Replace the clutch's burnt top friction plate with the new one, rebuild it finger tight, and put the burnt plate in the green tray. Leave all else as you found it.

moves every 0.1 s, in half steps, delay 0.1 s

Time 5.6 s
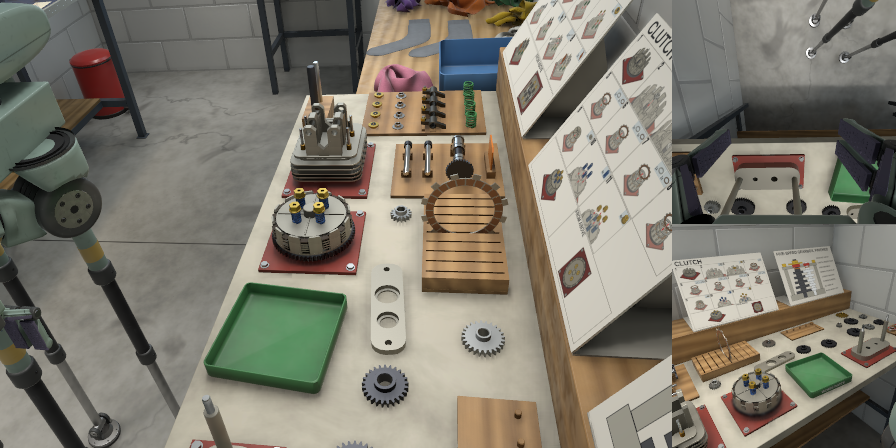C538 R392627346500600500516500599120e317605378

hold
B505500500
B517500500
B530500500
B533500500
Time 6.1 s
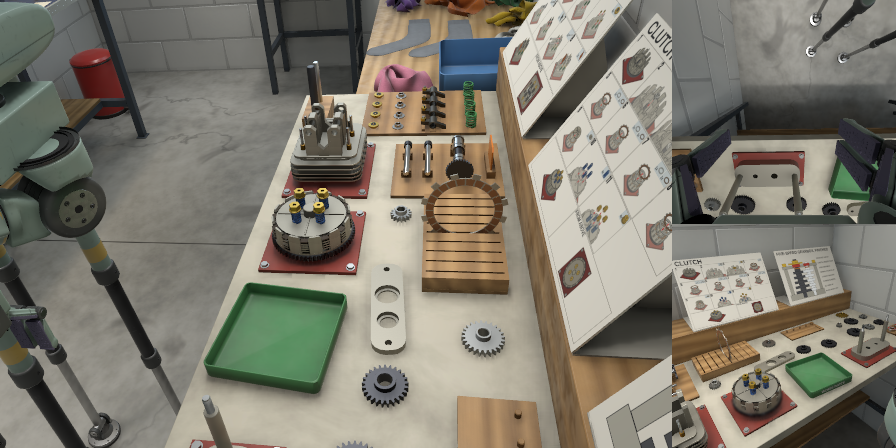C538 R396627345500600500516500599120e320605378

B523500500
hold
hold
hold
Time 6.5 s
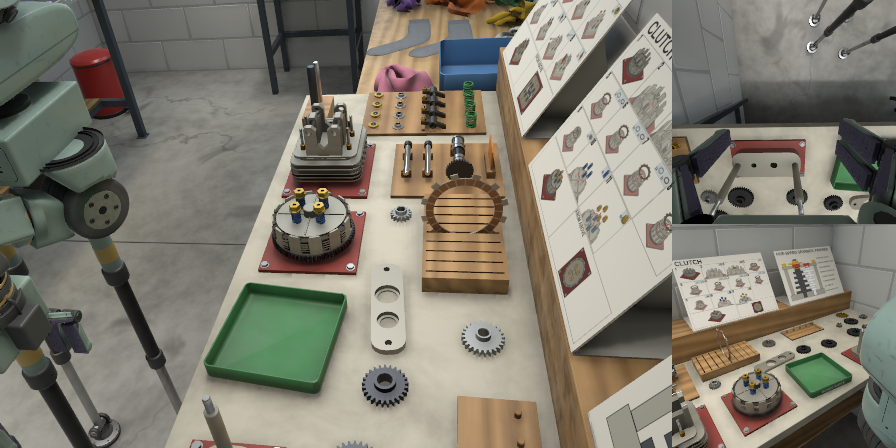C538 R405627344500600500516500599120e330605376

hold
hold
hold
R509500515500504500460
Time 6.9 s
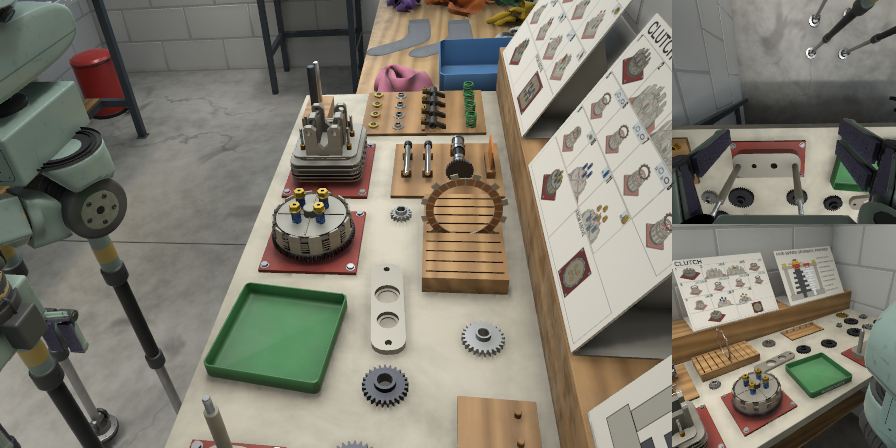C538 R404627344500600500516500599120e329605376

R518502533500508500460
R533502558500514500460e502480507
R545504577500520500460e505460514
R552504591500522500460e511456513
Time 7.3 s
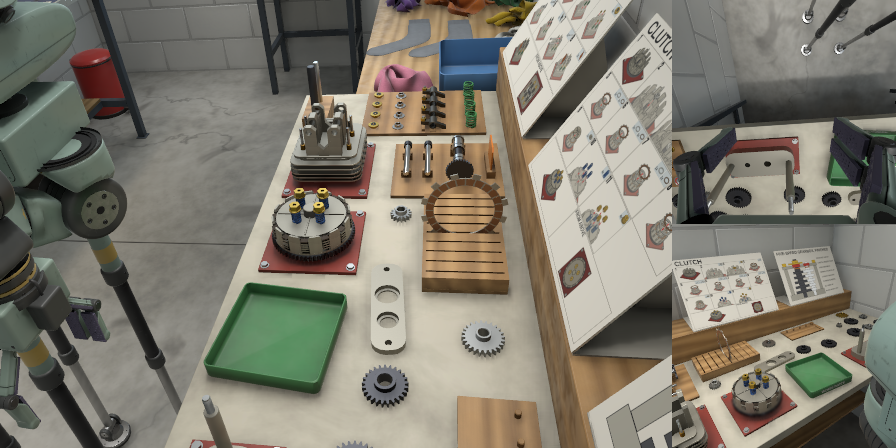C538 R409627353500600500523500597107e330603377

R554506598502524500460e521472499
R557506601502526499460e535488484
R559504601500526498460e546496474
R556504598500524498460e554494474
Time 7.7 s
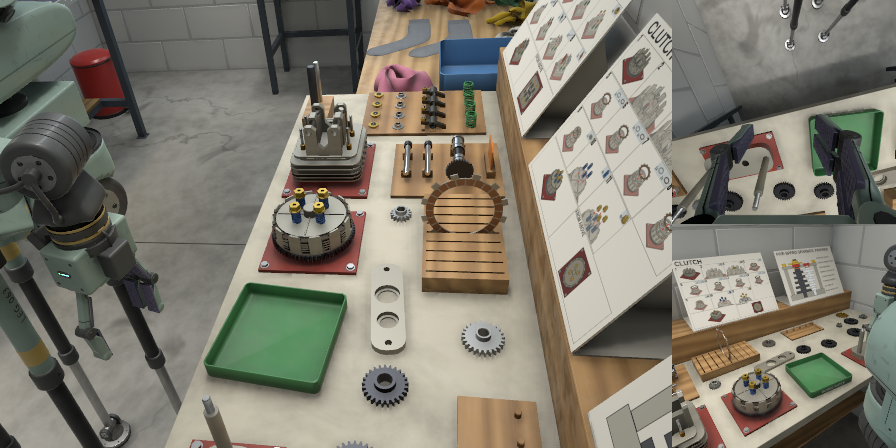C538 R421629374500600499541501591071e334596377

R556506598502524499460e562490476
R556506598502524499468e575492473
R556504598502524500500e585492474
R558504599502524500500e598498471
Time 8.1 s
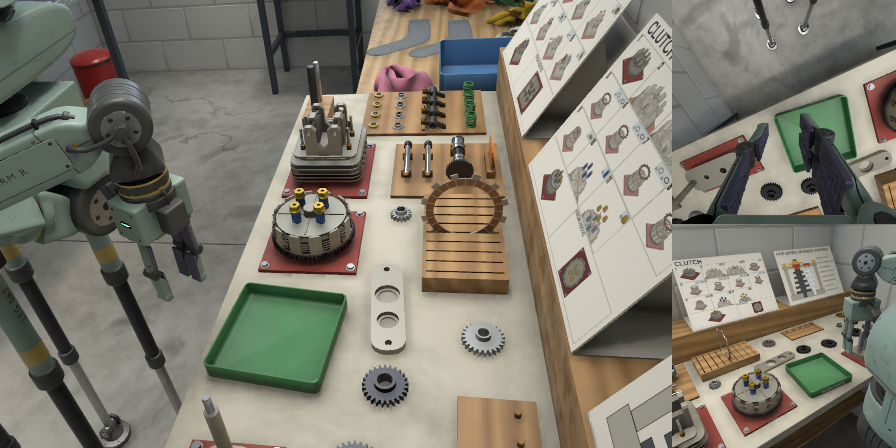C538 R433630395500600499556501583034e347594372

R558506599502524499500e607502475
R558506599502526499500e612500482
R556504598500526498500e614492495
R557504601500526498500e620490505
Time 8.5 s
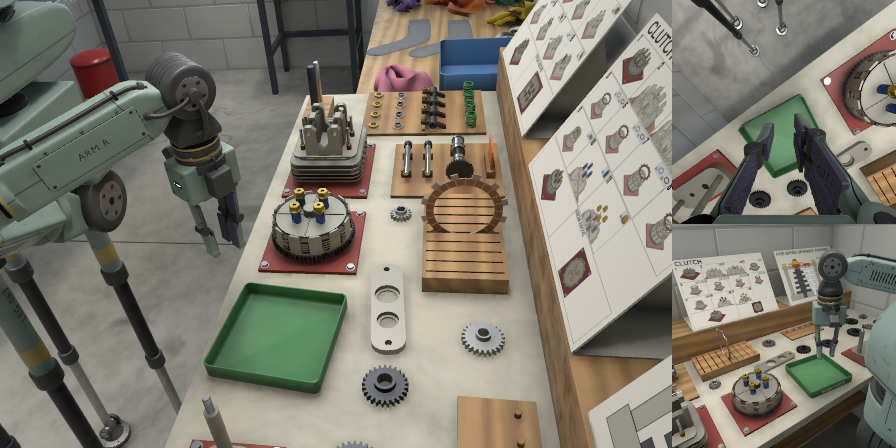C538 R446631419500600499572501569025e376592367

R559506601502524499500e624494514
R558506599502524500500e622494524
R556504596500524500500e620498532
R555504594500524498500e616506537
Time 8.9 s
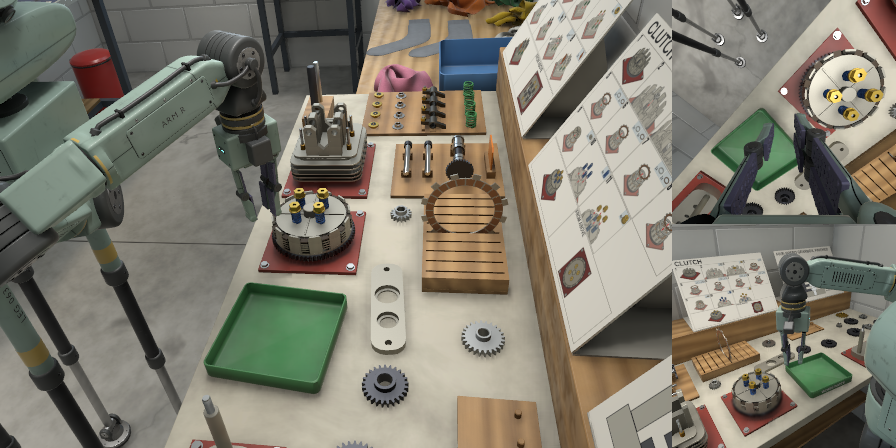C538 R457632438499600499583501556025e396590370

R547504584502522499500e599508539
R536504563502516499500e570502534
R525502539500510498500e544506521
R514502520500506498500e524510510
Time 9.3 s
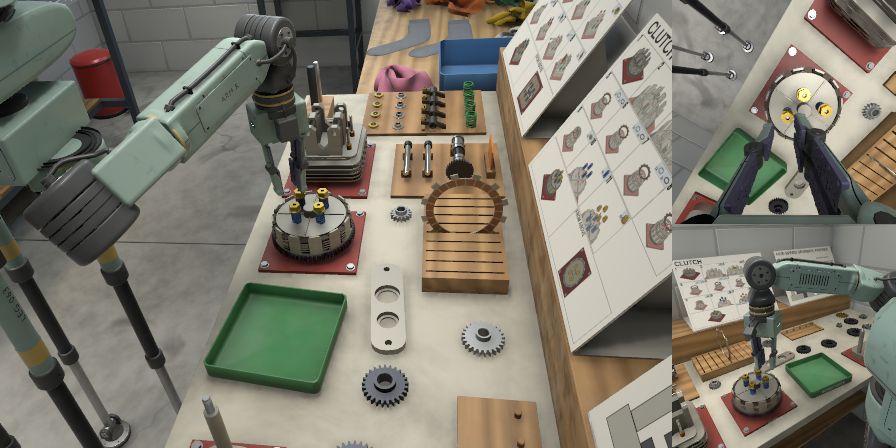C538 R466633454499600499590501545025e418590379

hold
hold
hold
R497512495500504500500
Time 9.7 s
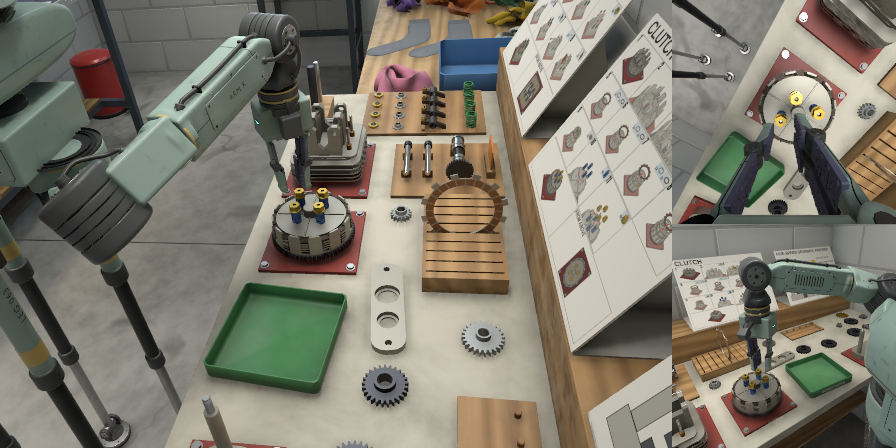C538 R467633455500600500590500543025e421592380

R496524493500508500500
R496536493500508500500
R497542495500506500500
R499540496500504500500
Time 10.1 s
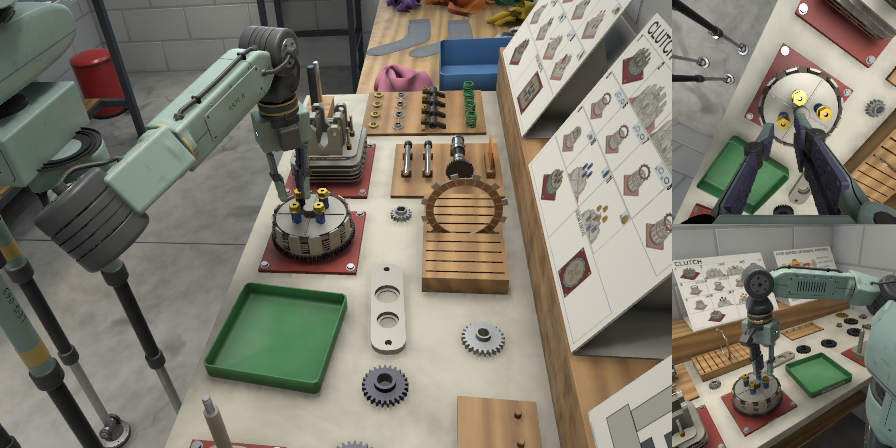C538 R466639454500600500592500539025e420593379

R500528498
R498514500
hold
hold
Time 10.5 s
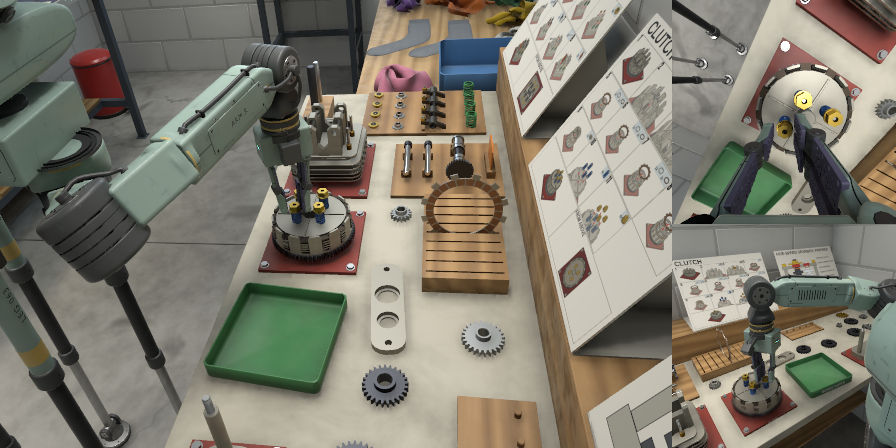C538 R466644454500600500593500537025e420596377

R500500500500500500475
hold
hold
hold
hold
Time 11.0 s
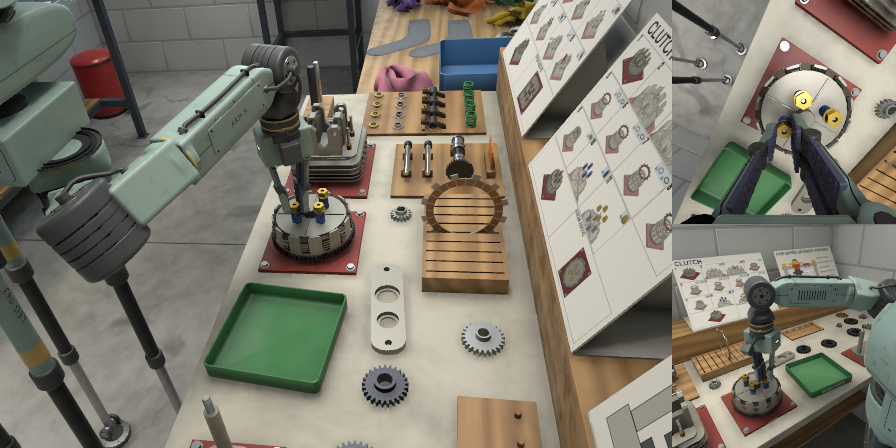C538 R467644454500600500593500537017e420596377

hold
hold
hold
R498500500500492500500
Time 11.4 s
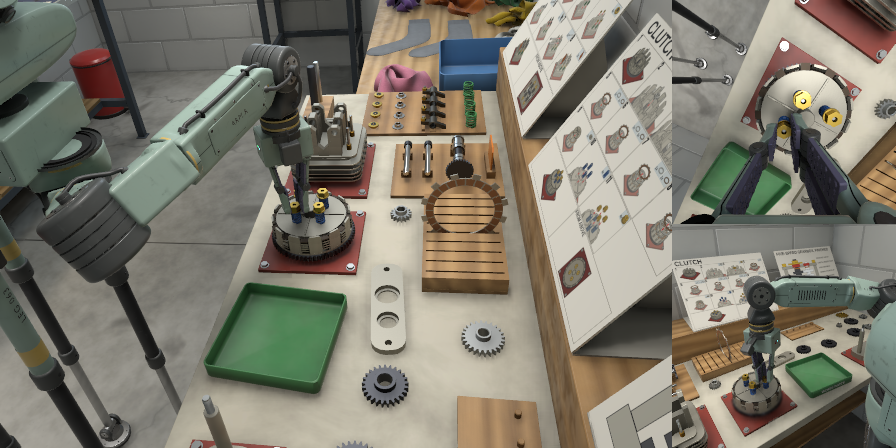C538 R467644454500600500593500537016e420596377

R498500500500452500500
R500500500500408500500e524544494
R498500500500384502500e528548497
R498500500500384502500e515524499
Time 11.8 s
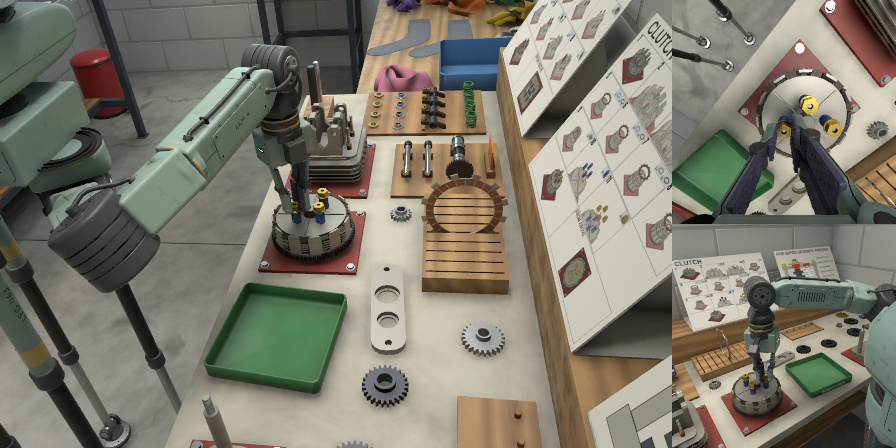C538 R467644454501600500575500566016e422601377

R498500500500386502500e504508499
R498500500500384500500e500504498
R498500500500384500500e496496499
R498500500500384502500e500500500
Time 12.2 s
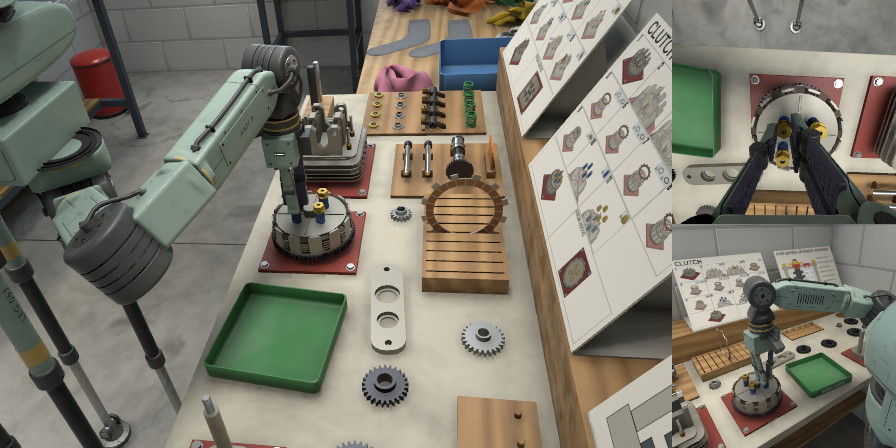C538 R467644454501600500499500600016e424605376

R499500498500384502500e502504500
R499500498500382500500e496496499
R499500498498384500500e496490501
R499500498498384500500e501498502
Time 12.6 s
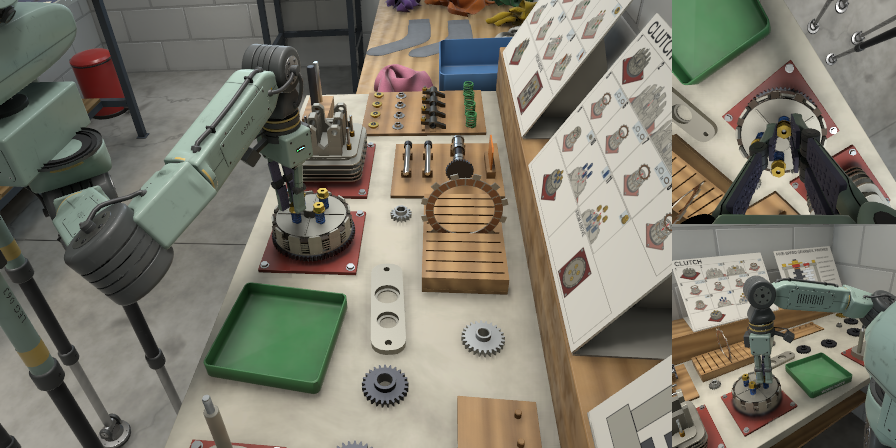C538 R467644454500600501416500555016e424604377

R499500498498386500500e500498500
R499500498500386500500e498498500
R499500498500382500500e500498502
R499500498498384500500e500500500
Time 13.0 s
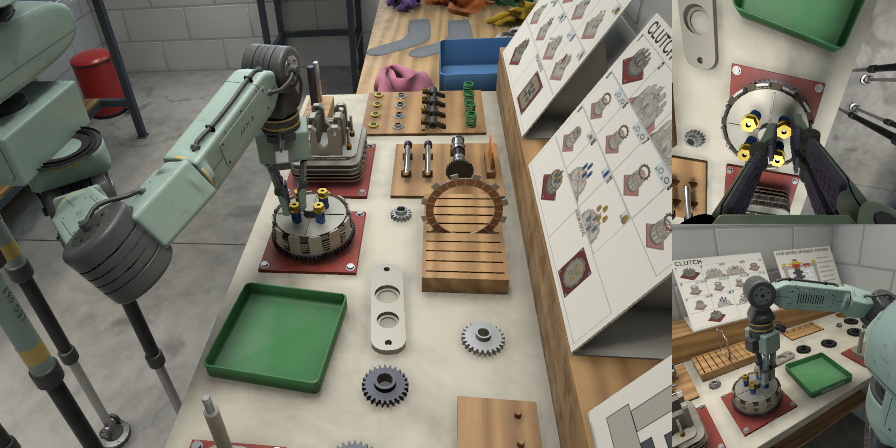C538 R466644454500600501404500473016e424604377

R500500498498384500500e502502500
R500500498500382500500e498496500
R500500498500382500500e498498500
R500500498500382500500e500500500
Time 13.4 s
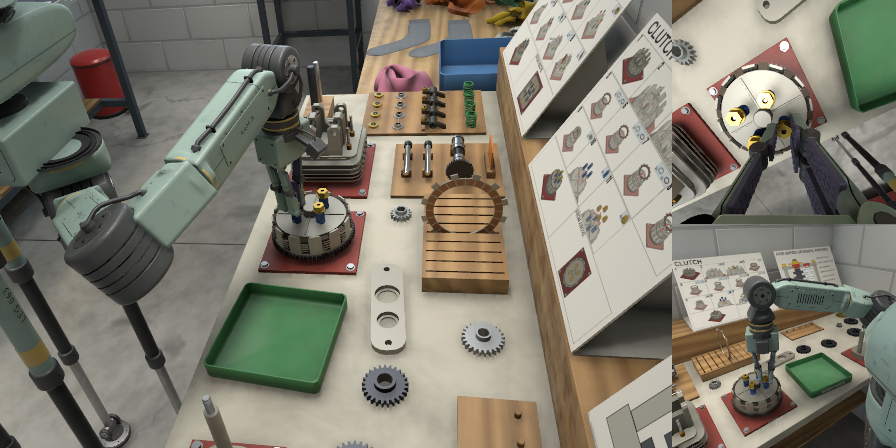C538 R466644454500600500448500414016e425604377

R500500498500384500500e498498500
R500500498500384500500e504510499
R500500498500382500500e504506501
R500500498500392500500e508514500
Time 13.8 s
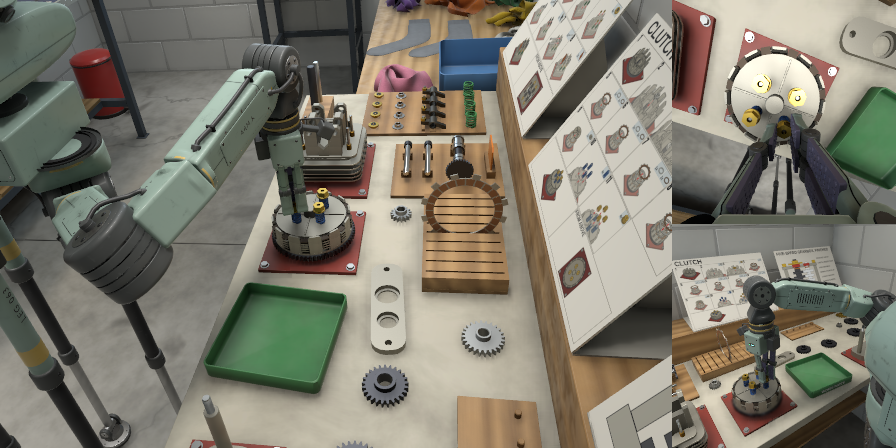C538 R466644454500600500532500405016e425605377

R500500500500434500500
R500500500500472500500
hold
hold
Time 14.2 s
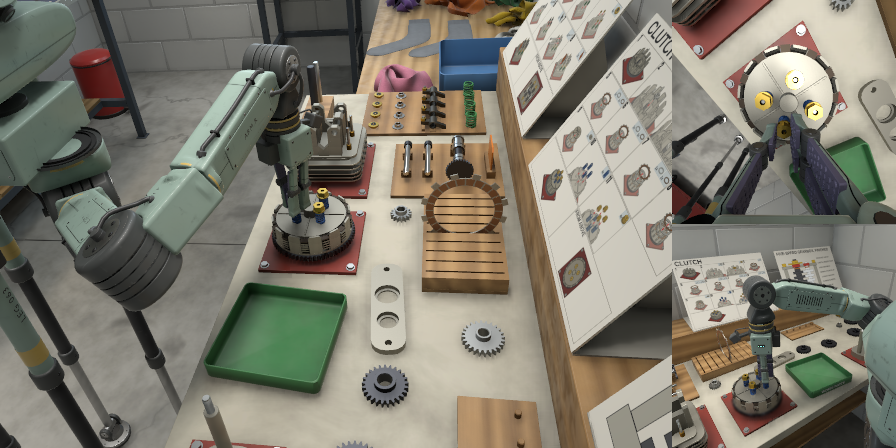C538 R466644454500600500575500434016e427608377

R500500500500550500510e482472498
R500500500500598500507
R500498500500618500500e466440504
R500500500500618500500
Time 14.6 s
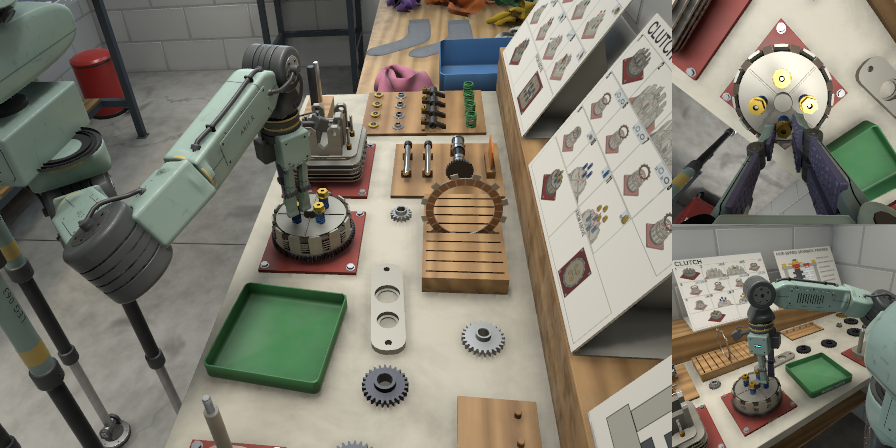C538 R466644454500600500549500413023e424603377

R500500500500616500500e483472502
R500500500500616498500e500502500
R502500500500618500500
R500500500500616500500e498494501
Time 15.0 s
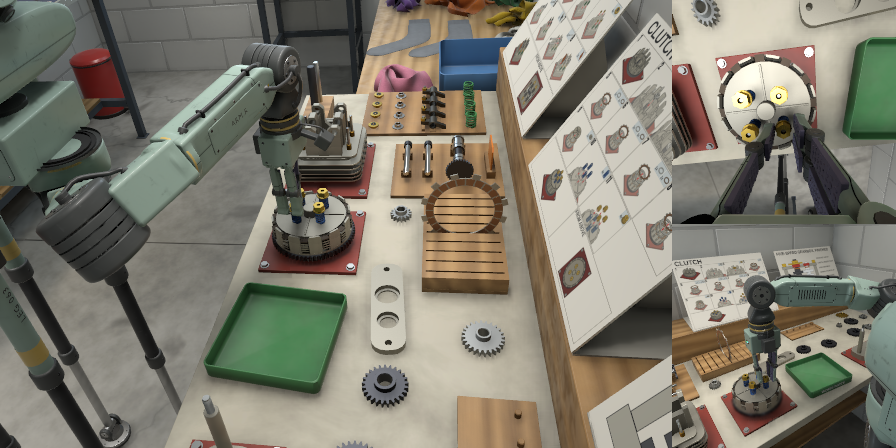C538 R466644454500600500454500411023e419595377

R500498500500616500500e502504499
R500500500500616500500e502502500
R500500500500618500500e498498501
R500500500500618500500e502504500
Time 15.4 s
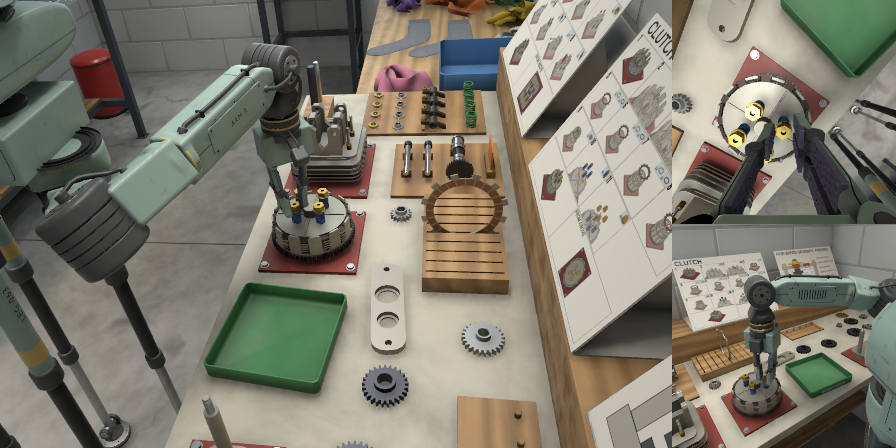C538 R466644454500600500406500466023e420595377

R500500500500618500500e502504499
R500500500500620500500e498496500
R500500500500616500500e500500500
R500500500500618500500e502506499
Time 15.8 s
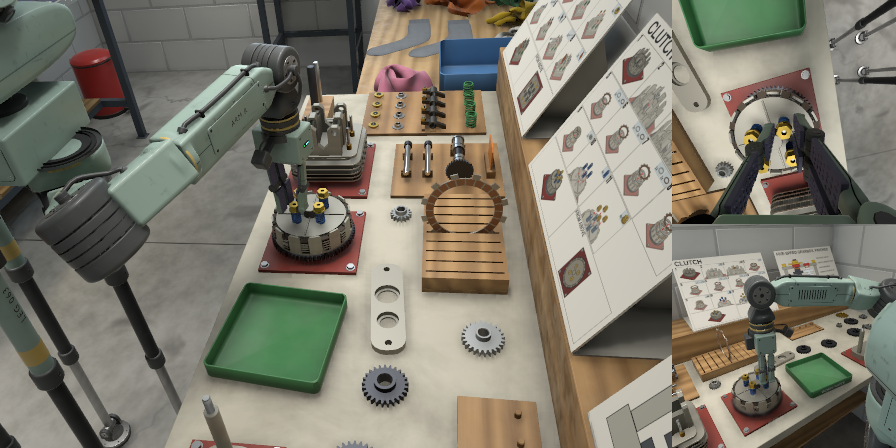C538 R466644454500600500413500550023e419595377

R500500500500618500500e500500500
R500500500500616500500e500498500
R500500500500616500500e502504499
R500500500500620500500e500500500
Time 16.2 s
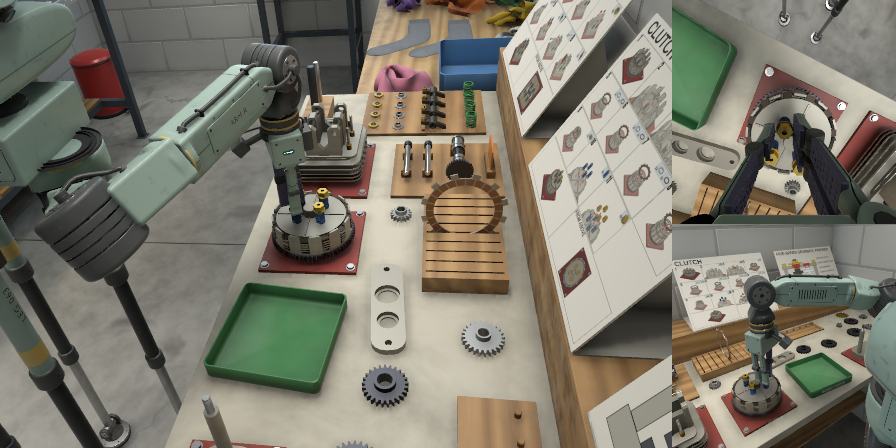C538 R466643454500600500482500598023e420595377

R500500500500618500500e498498500
R500500500500616500500e502504499
R500500500500618500500e502506499
R500500500500612500477e500500500
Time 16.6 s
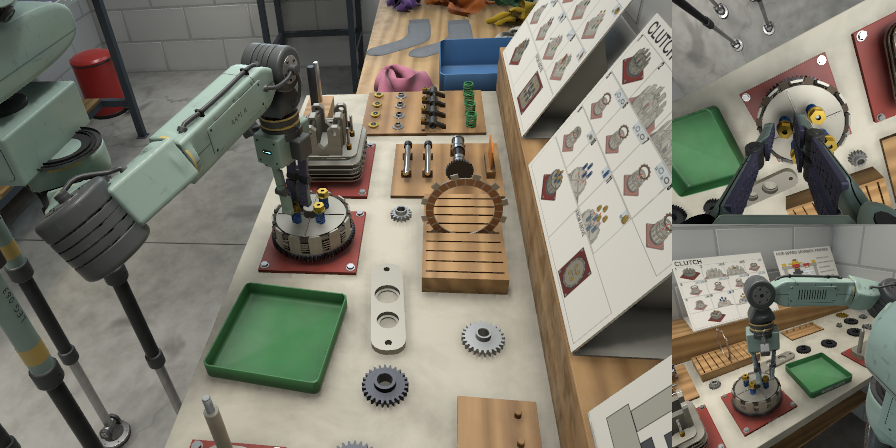C538 R466644454500600500563500577023e420596377

R500500500500568500500
R500500500500524500500
hold
hold
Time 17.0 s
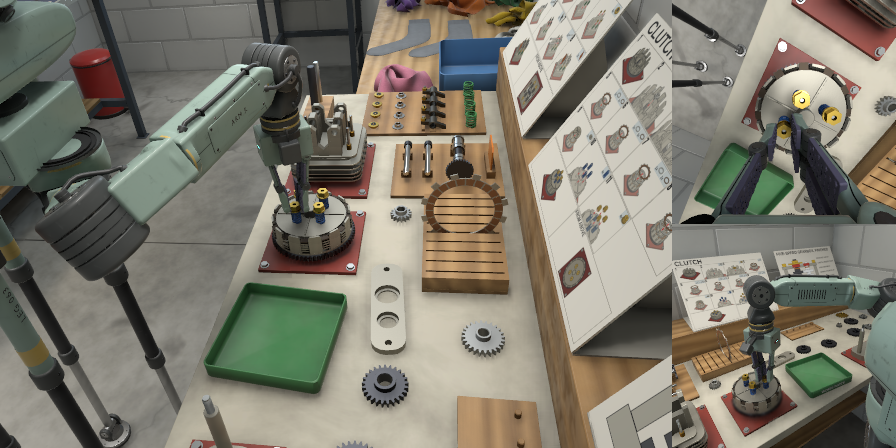C538 R466644454500600500594500534017e420595378

hold
hold
hold
R498500500500492500500
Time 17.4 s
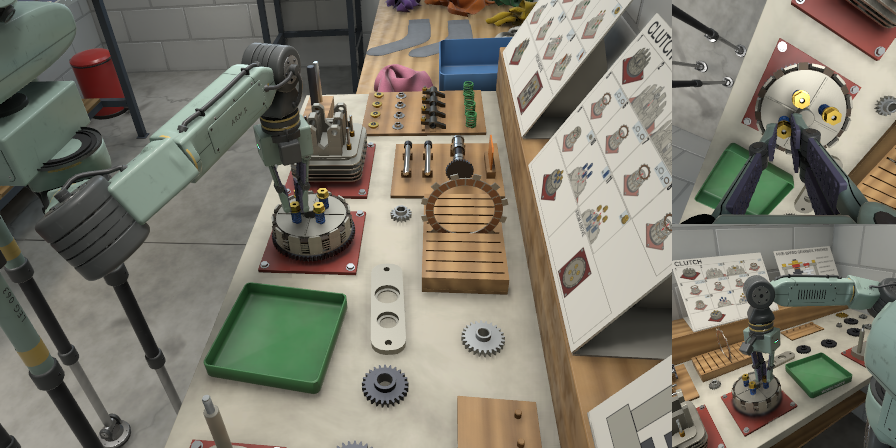C538 R467644454500600500594500534016e420595378

R498500500500452500500
R498500500500406500500
R498500500500386500500e528554495
R498500500500380500500e513524499
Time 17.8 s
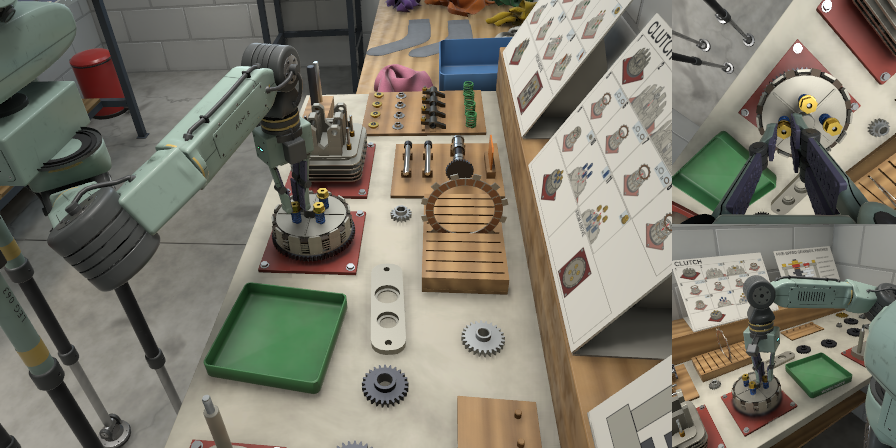C538 R467644454500600500577500564016e423601377

R498500500500380500500e498500500
R498500500500380500500e498498500
R499500498500380502500e502502500
R499500498500380502500e500500500
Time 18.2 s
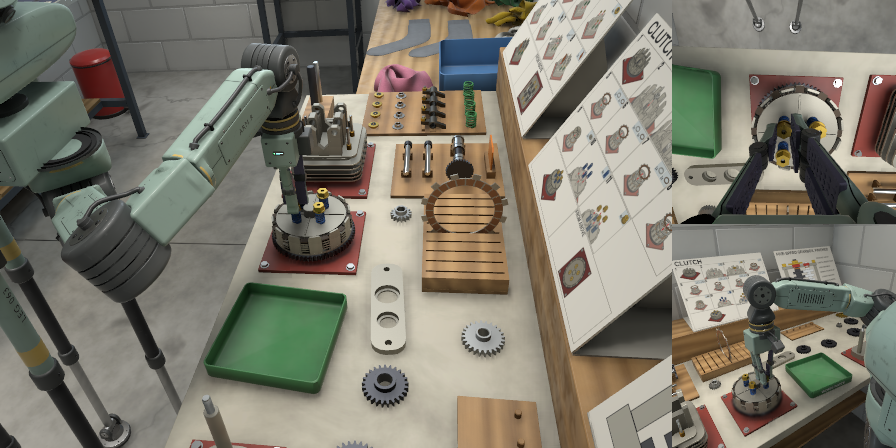C538 R467644454501600500500500600016e424604377

R499500498500380500500e502504500
R499500498500380500500e500500500
R499500498500378500500e496492501
R499500498498380500500e502504500
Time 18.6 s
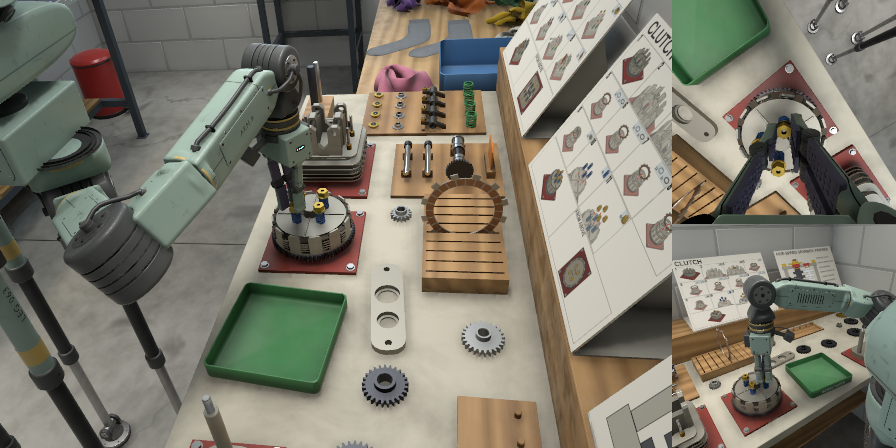C538 R467643454500600501423500564016e424604377

R499500498498380500500e502502500
R499500498500382500500e498494501
R499500498500380500500e498498500
R500500498500378500500e498498500
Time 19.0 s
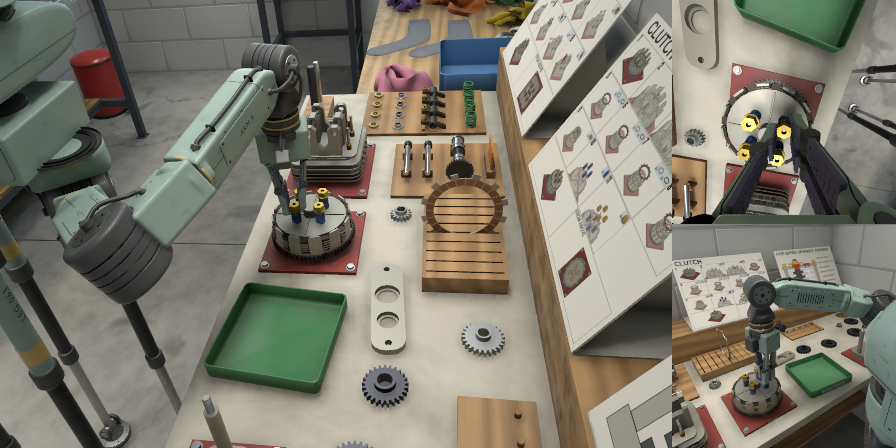C538 R466643454500600500404500471016e424604377

R500500498500378500500e500500500
R500500498500378500500e502504500
R500500498500380500500e498498500
R500500498500378500500e496492501
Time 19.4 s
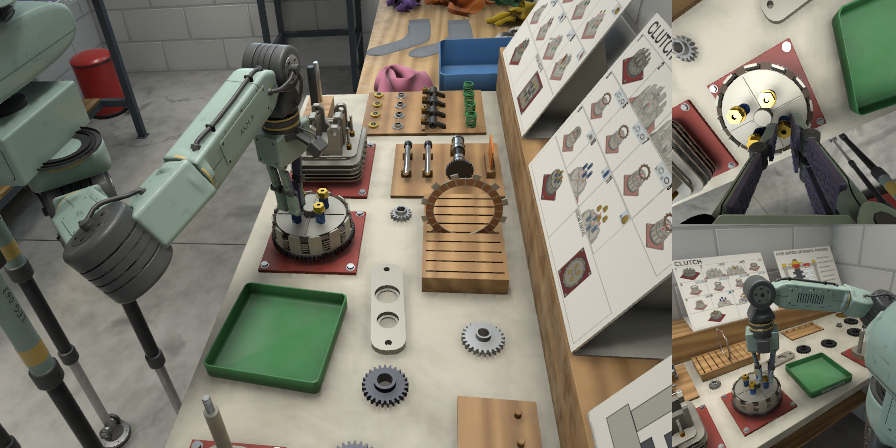C538 R466643454500600500451500413016e425604377

R500500498500380500500e502506499
R500500498500382500500e500504498
R500500498500382498500e506514500
R500500498500388498500e516534500
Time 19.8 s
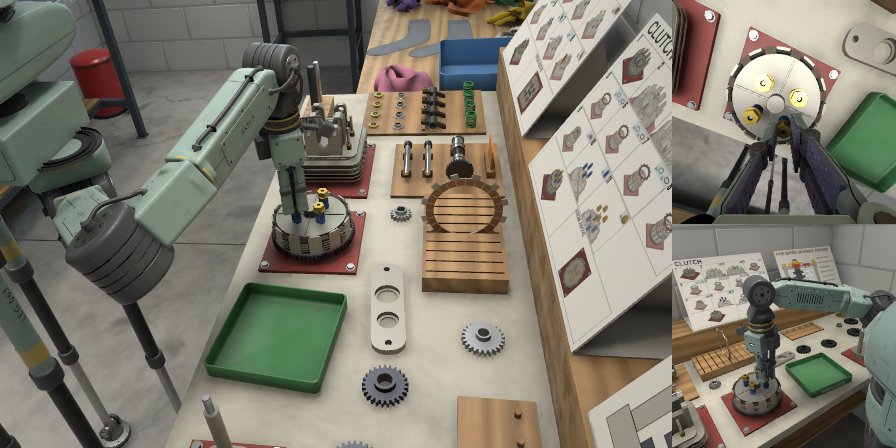C538 R466643454500600500537500407016e425604377

R500500500500428500500
hold
R500500500500496500500
hold
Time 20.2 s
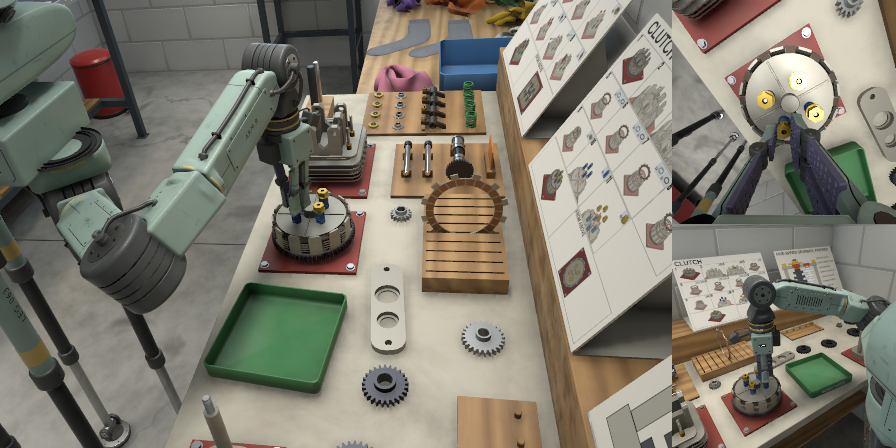C538 R466643454500600500579500439016e427609377

hold
R500500500500550500510e486474499
R500500500500598500507e471448499
R500500498500616500500
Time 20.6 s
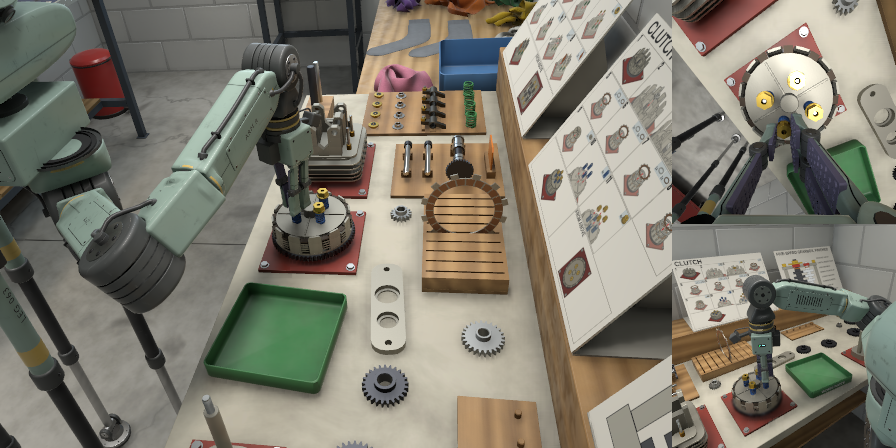C538 R466643454500600500571500429017e426607377

R500500500500618500500e466442504
R500500500500620500500e477462502
R498500500500616500500e489484501
R500500498500616500500e496496499
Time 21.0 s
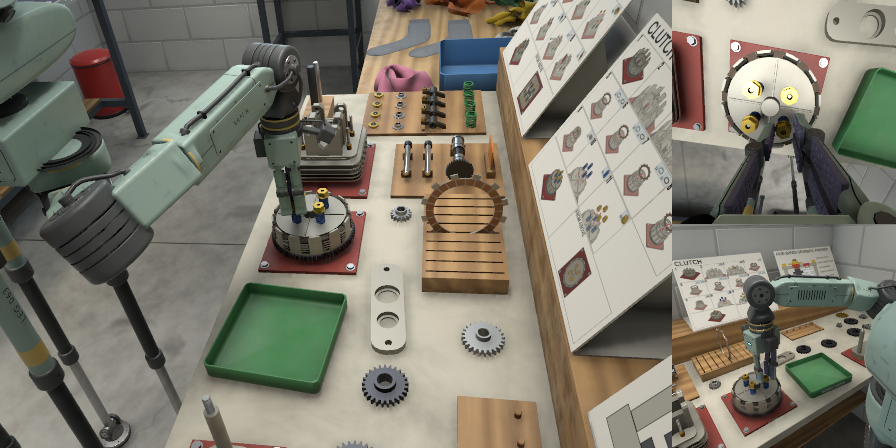C538 R466643454500600500480500402023e420596377

R500500500500616500500e502504499
R500500502500618500500e502506499
R500500500500620500500e498496501
R500498500500620500500e496494501
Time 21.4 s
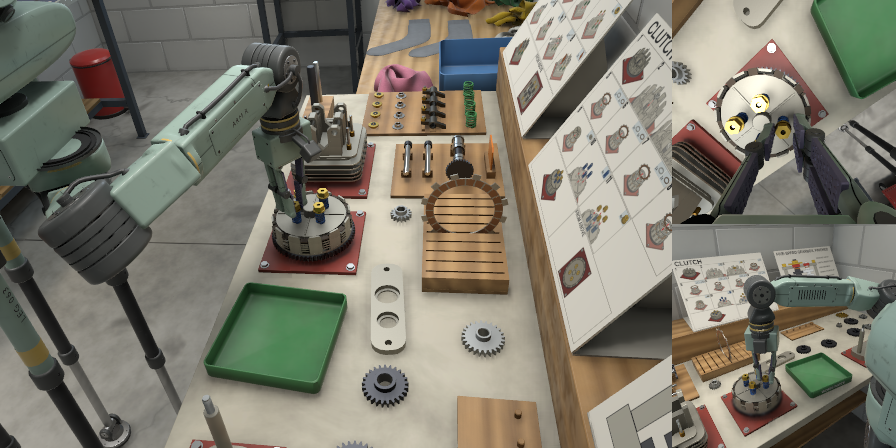C538 R466644454500600500419500441023e420596377

R500498500500618500500e498494501
R502500500500618500500e498494501
R500500500500618500500e502502500
R500500500500618500500e502506499
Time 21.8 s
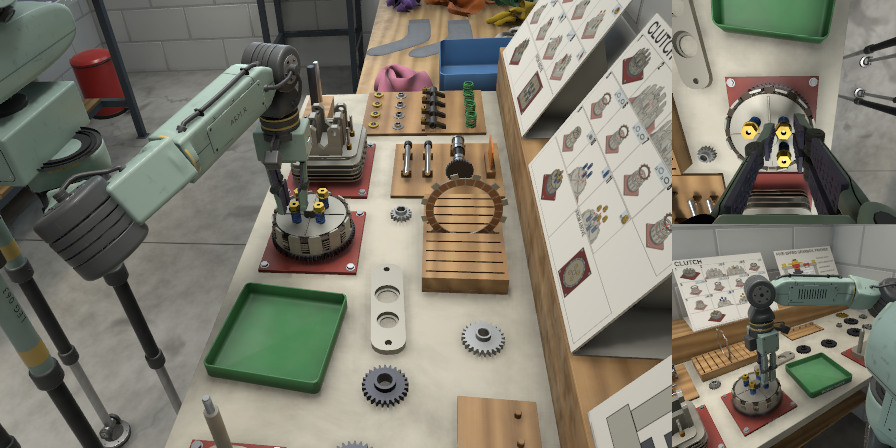C538 R467643454500600500407500536023e419595377

R500500500500616500500e498498500
R500500500500618500500e500500500
R500500500500618500500e502504499
R500502500500618500500e498498500
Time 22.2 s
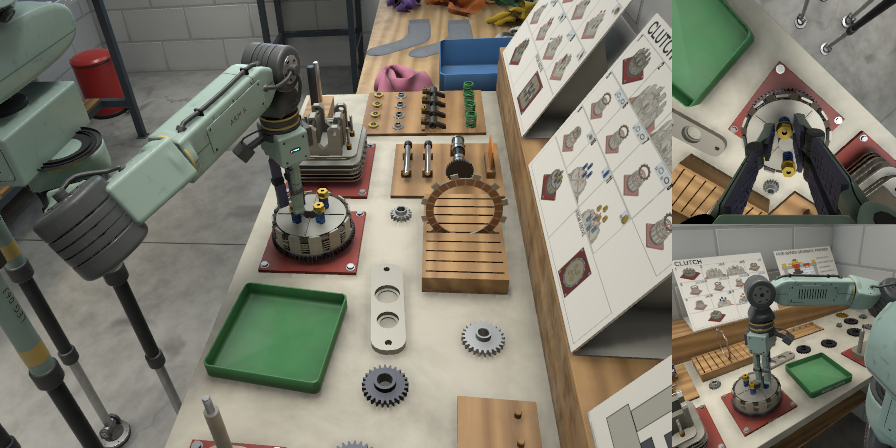C538 R466643454500600500457500590023e419595377

R500500500500620500500e498498500
R500500500500620500500e502504500
R500500500500618500500e502502500
R500500500500620500500e500498500
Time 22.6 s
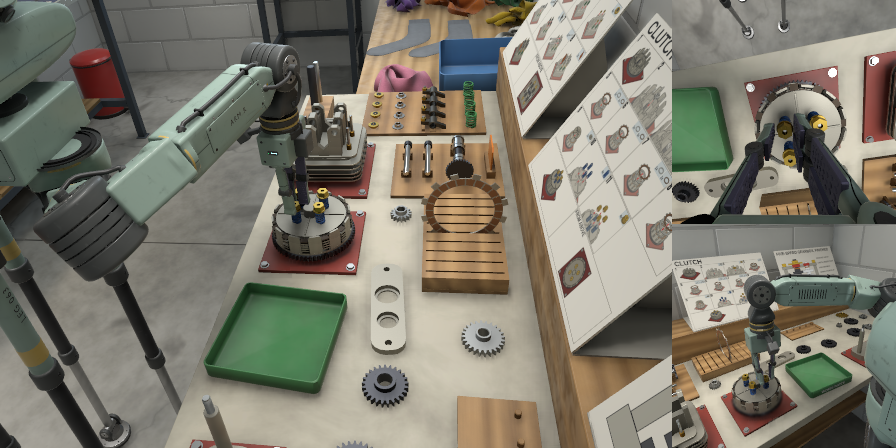C538 R466643454500600500552500586023e419595377

R500500500500608500477e504506499
R500500500500572500500e507512498
hold
R500500500500504500500
